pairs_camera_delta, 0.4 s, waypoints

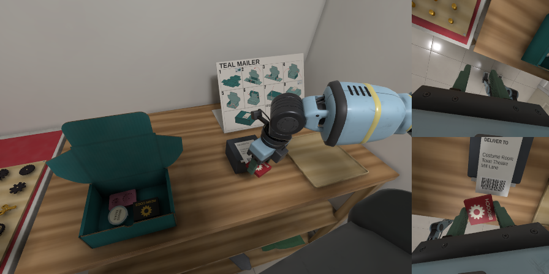R 160 84 575, -8 65 76, 81 -40 43, 54. L -426 263 346, -6 64 76, 91 -27 31, 41. Base. Head -24 42. Camera 1361, 0 -74 -67

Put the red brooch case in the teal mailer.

R: position x=-148 y=+14 z=-16 rotation rx=+0.1 ry=+6.4 rz=+6.4 grip=-2 | L: position x=+0 y=+0 z=+0 | base forward=+0 left=+0 turn_left=+0.0 | head pan=+0.1 tilt=+0.0
